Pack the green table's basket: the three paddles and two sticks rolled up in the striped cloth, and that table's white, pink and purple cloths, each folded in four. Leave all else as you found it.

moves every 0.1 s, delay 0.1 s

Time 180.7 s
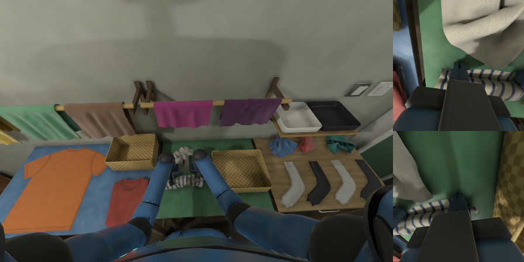C552 R503725340500600501600500504002e538649270 L463724337500600501600500504002e447651259 E497552

hold
hold
hold
hold
hold
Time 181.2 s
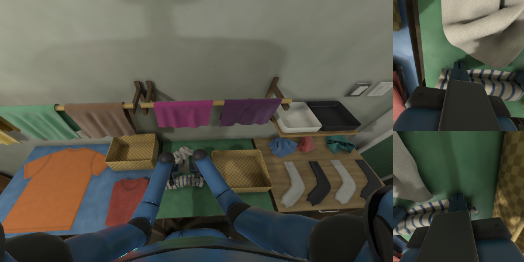C552 R503725340500600501600500504002e538649270 L463724337500600501600500504002e447651259 E497552

hold
hold
hold
hold
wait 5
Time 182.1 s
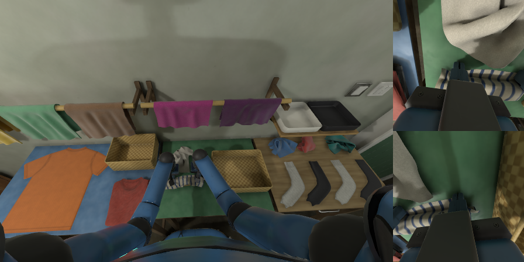C552 R503725340500600501600500504002e538649270 L463724337500600501600500504002e447651259 E497552

hold
hold
hold
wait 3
R501500501 L499500501
